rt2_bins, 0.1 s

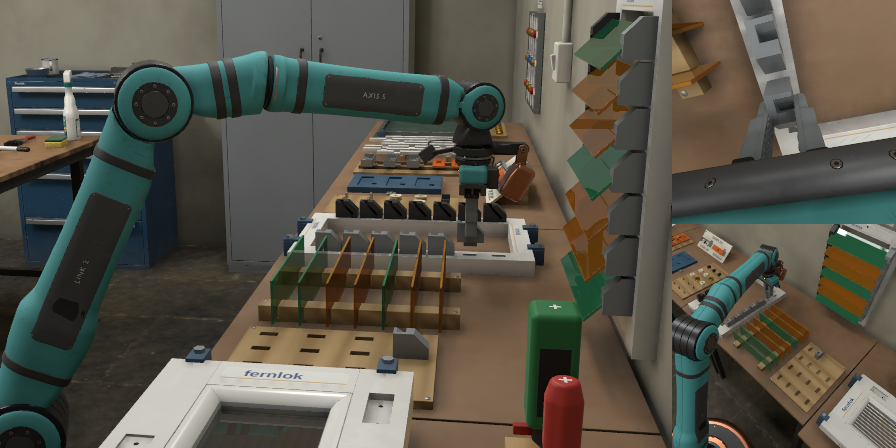R 855 72 78, 0 0 -100, 30 95 0, 21. Base. Camera 393 -1343 483, 14 96 -26, 99 -15 -1

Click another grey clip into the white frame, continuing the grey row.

0 128 127 124 128 128 128 255 128 128 128
